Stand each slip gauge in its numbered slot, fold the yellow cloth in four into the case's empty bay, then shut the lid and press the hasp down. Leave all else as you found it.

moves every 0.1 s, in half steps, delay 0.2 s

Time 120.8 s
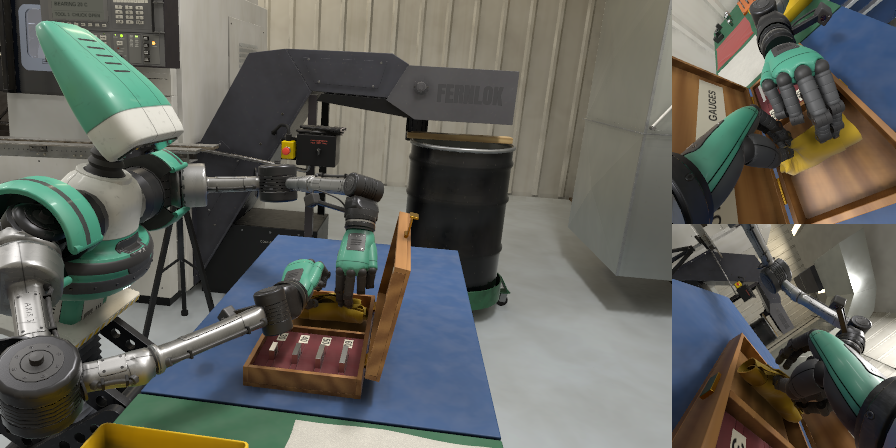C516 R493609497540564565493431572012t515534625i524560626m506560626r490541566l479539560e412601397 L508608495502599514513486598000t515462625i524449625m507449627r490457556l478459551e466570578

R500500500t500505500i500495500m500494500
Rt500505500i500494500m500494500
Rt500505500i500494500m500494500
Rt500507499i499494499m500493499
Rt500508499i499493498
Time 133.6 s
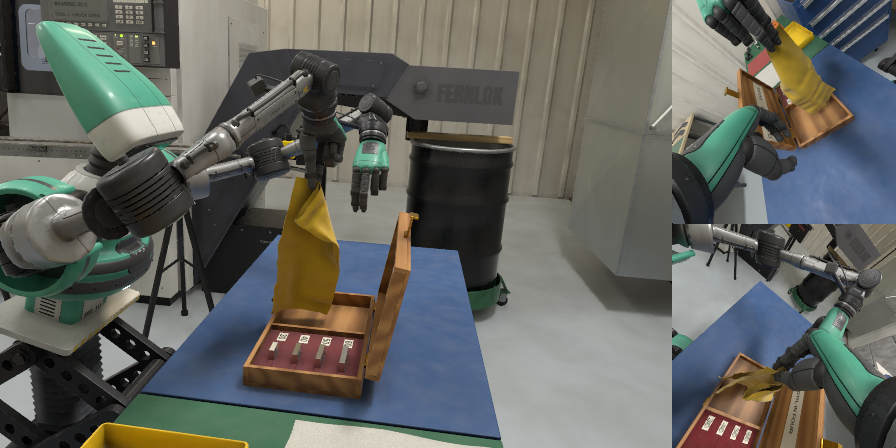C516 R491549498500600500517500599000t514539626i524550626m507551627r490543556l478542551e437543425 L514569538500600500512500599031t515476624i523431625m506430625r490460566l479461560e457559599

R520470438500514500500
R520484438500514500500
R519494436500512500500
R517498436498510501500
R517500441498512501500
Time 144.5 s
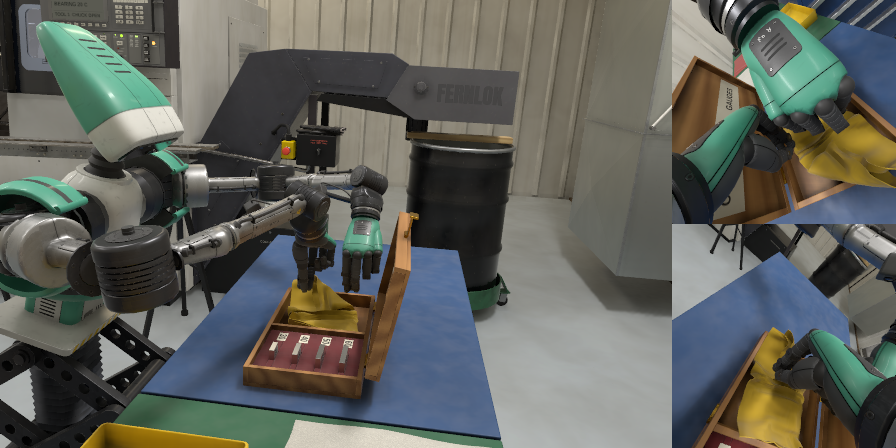C516 R488605503499600500513500599000t514540625i523548625m506551625r490541566l479539560e438566414 L511604503500600500513500599000t516460623i523452625m505454623r490460559l479460554e463572588

Li500501500r500499500l500499500
Rm500499499 Lr500500502l500500501
Rt501506499i500501500m500499500r500500499 L500498500t500499500l500500502
Rr500500499l500500499 Lr500500502
Rr500500499
Rt501504498
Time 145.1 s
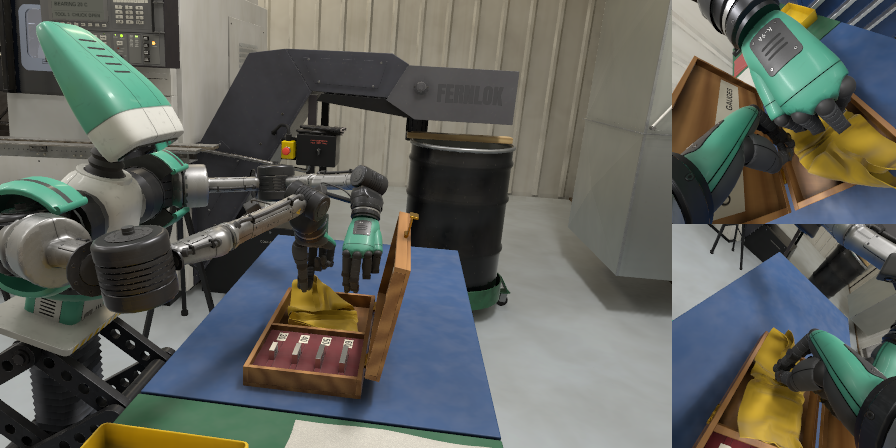C516 R488605503499600500513500599000t514541625i523548625m507551626r490540565l478539559e438566414 L511604503500600500513500599000t516462623i523451625m506452624r490459559l478459554e463572588

Rt501503498i501502500 Ll501501501
R500498500r500500501l501500501
Rt501505499i500501500l501500500
Rt501506499r499500500
Ri501501500r500500499l500500499
Rt501505498i501502500
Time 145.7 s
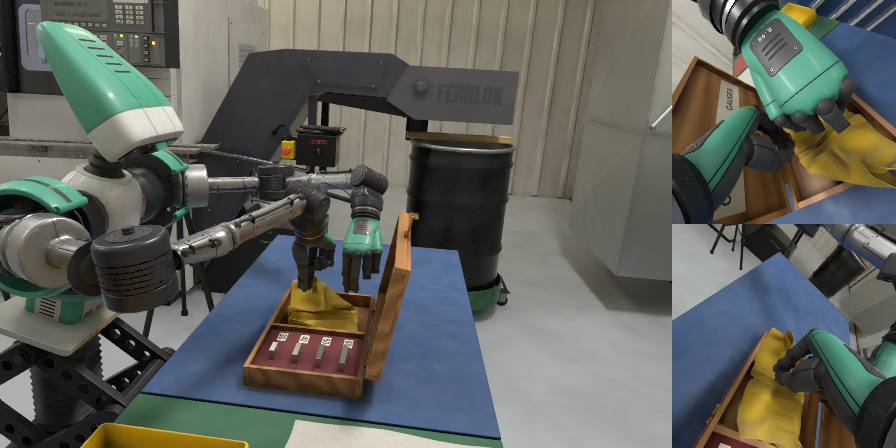C516 R488605503499600500513500599000t514540625i523548625m507550625r490540565l479539558e438566414 L511604503500600500513500599000t516462623i523451625m506452624r490458560l479460555e463572588

hold
Rt501503499
Rt501504499r500500501l500500501
Rt501505499
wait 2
Rt501504498
Rt500504498
hold
Rt501506499m500498499r500500499l501500499
Rr500500498
Rl500500498
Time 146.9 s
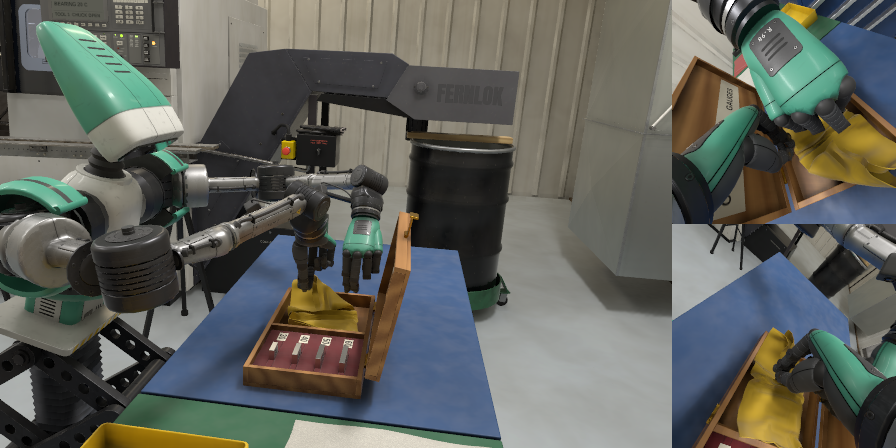C516 R488605503499600500513500599000t514540624i523548625m507550625r490540565l479539558e438566414 L511604503500600500513500599000t516462623i523451625m506452624r490458560l479460555e463572588

Rt501504499m499499500l500500499
Ri501503501r500500501l500500501
hold
Ri501502500m500499499
Ri500501500
hold
hold
hold
hold
hold
hold
hold
hold
hold
hold
hold
hold
hold
hold
hold
hold
hold
hold
hold
hold
hold
hold
hold
hold
hold
hold
hold
Ri501502500
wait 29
Ri500502500
hold
hold
Rt501504499
hold
hold
hold
hold
Ri501505501 Li500500499
R499500498t501498500i502508502m500504500 L497500499t500503500i501495500m500494501r500501502l500500501
R500512487t500488500i503515502m500513500r500500501l500500501 L496512489t500511501i501485502m501483502r500500502l500500502
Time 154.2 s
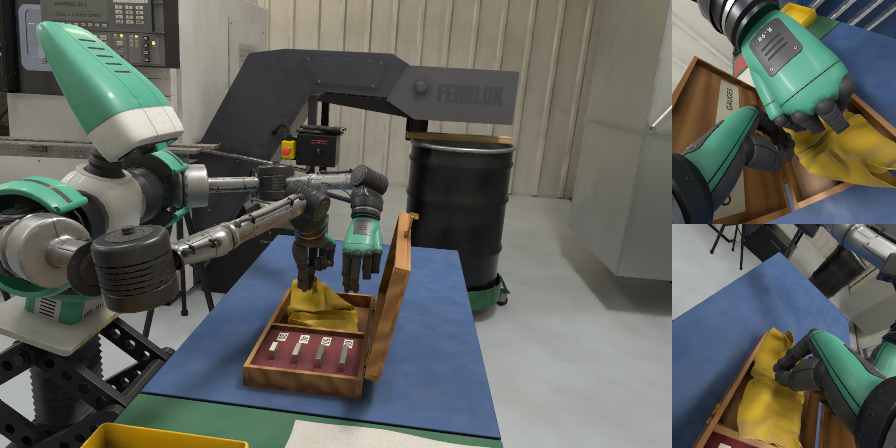C516 R488605503499600500513500599000t514541625i523548625m506551625r490540564l479539558e438566414 L511604503500600500513500599000t516462623i523451625m506452624r490458560l479460555e463572588

R499526479t500480500i502523502m500519501r500500502 L494526479t499516501i501481501m500479501r499499503
R499534473i500519499m500517500l500500501 L494534470t500514501i500485500m500482500r499500503l500500502
R501534472t501490499 L492534471t500508500i499489499r500500502l500500502
R499534473i498504498 L492532471t500503500r500500502
R499532475499500498500i499501499 L493530475r500500501l500500501
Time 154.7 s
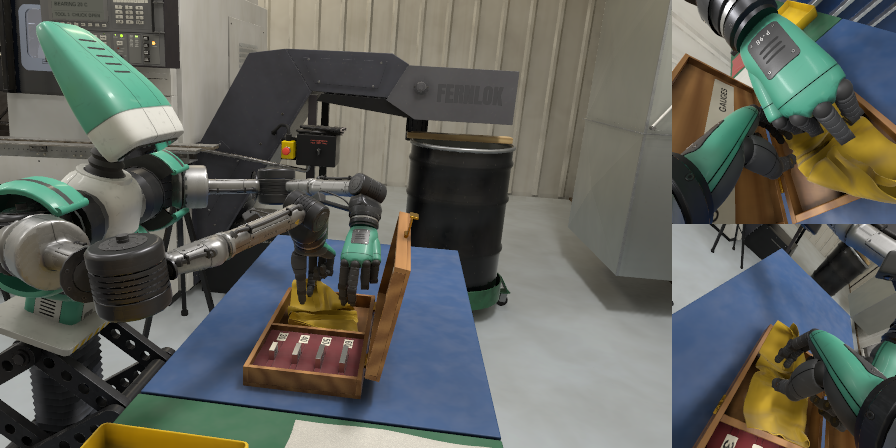C516 R488611499499600500513500599032t514523625i525570627m506570626r490540566l479539559e435570410 L510610498500600500513500599031t515477624i524433625m507430625r490459564l478460557e464575585

R500528481 L495528481i500499500r500501501l500500501
R498522490 L495524487
R499518498 L499520496r500501501
R500516506e503500503 L499518504l501501501
R502510518e510496511 L502512516
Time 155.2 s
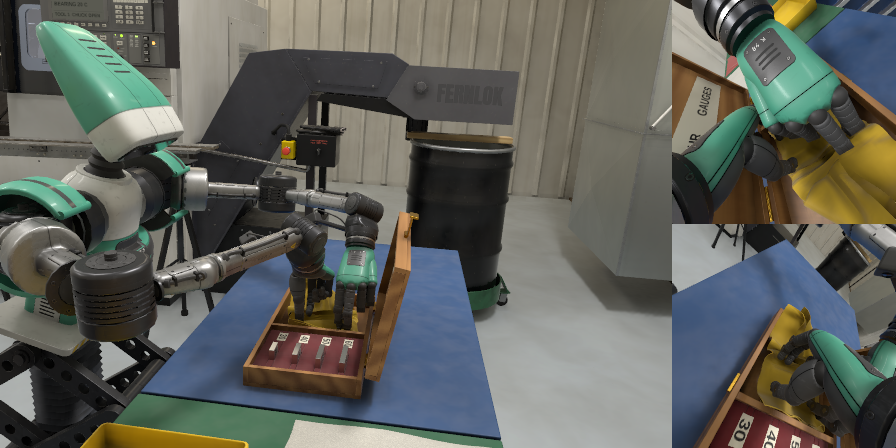C516 R488619494500600500513500599036t515521624i524572625m506572625r490540566l478539559e433574407 L508617492500600500513500599036t515479624i524428625m507428625r490459565l478460559e465579582

R504504528 L502504529e496496523
R505502537m500501500 L505504538
R505502538 L506502540
R505500537i500502501m500502501 L505502538t500502500
R503494533t500502501 L507496536i500502500
